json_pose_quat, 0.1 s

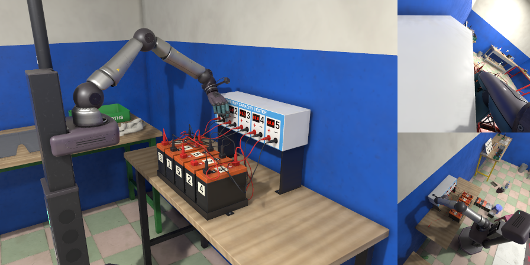R 647 -98 1077, 6 -16 -99, -16 -98 15, 8, tips 17 31 107, 18 63 108, 6 44 72, -10 41 62, -22 40 56. Base. Camera -217 -1295 1502, 49 81 -32, 85 -52 -2
{"arm": {"position": [0.647, -0.098, 1.077], "rotation": [0.077, 0.993, -0.079, 0.038], "gripper": 0.008, "thumb": [0.017, 0.031, 0.107], "index": [0.018, 0.063, 0.108], "middle": [0.006, 0.044, 0.072], "ring": [-0.010, 0.041, 0.062], "little": [-0.022, 0.040, 0.056]}, "base": [0.000, 0.000, 0.000]}

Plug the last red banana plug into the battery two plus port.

{"arm": {"position": [0.646, -0.098, 1.078], "rotation": [0.078, 0.993, -0.079, 0.037], "gripper": 0.007, "index": [0.018, 0.062, 0.108], "middle": [0.006, 0.044, 0.074], "ring": [-0.010, 0.040, 0.066], "little": [-0.021, 0.039, 0.059]}}
